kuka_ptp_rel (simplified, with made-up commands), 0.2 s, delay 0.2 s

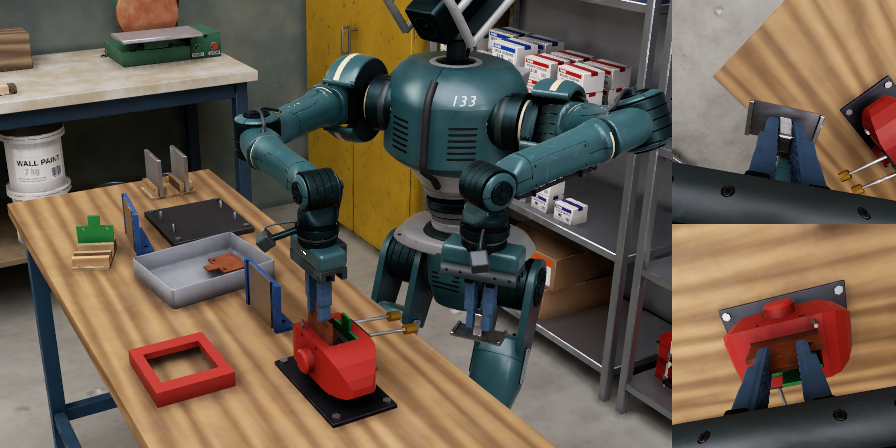R joints 89 5 -89 62 -91 91 -92, 540 3 154, -1 0 -100, -51 -86 0, 25. L joints 117 40 -123 79 -67 80 -144, 540 281 211, 0 0 -100, 9 -100 0, 13. Torso joints 437. Base. Camera 1665 719 865, -79 -48 -39, -52 86 0

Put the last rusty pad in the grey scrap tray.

R: PTP_REL {A1 2.39, A2 2.58, A3 1.06, A4 3.45, A5 1.06, A6 2.13, A7 5.70}
R: GRIP(0.8)
L: PTP_REL {A1 0.02, A2 -0.06, A3 0.01, A4 0.01, A5 0.00, A6 0.02, A7 0.07}
L: GRIP(0.0)
